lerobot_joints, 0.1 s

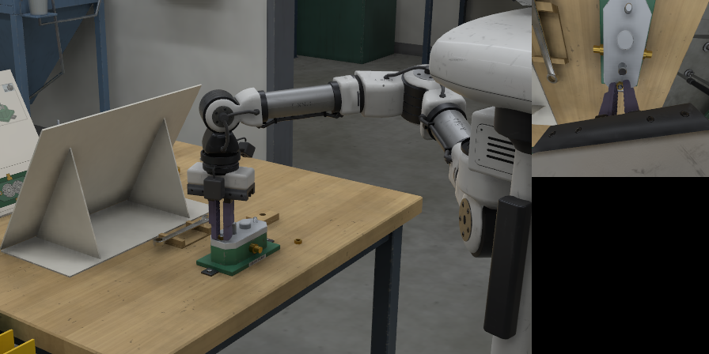R joints 39 105 -92 99 -75 85 119, 744 103 68, 0 0 -100, -86 -51 0, 12. Torso joints 597. Base. Camera -402 1027 683, 70 -63 -33, -67 -74 0
{"j1.pos": 38.7, "j2.pos": 105.4, "j3.pos": -92.3, "j4.pos": 99.3, "j5.pos": -75.1, "j6.pos": 85.3, "j7.pos": 119.3, "grip.pos": 11, "t1.pos": 596.9, "forward.pos": 0.0, "left.pos": 0.0, "turn_left.pos": 0.0}

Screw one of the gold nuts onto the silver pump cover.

{"j1.pos": 38.8, "j2.pos": 105.3, "j3.pos": -92.3, "j4.pos": 99.1, "j5.pos": -75.0, "j6.pos": 85.0, "j7.pos": 119.6, "grip.pos": 24, "t1.pos": 597.0, "forward.pos": 0.1, "left.pos": -0.1, "turn_left.pos": 0.0}
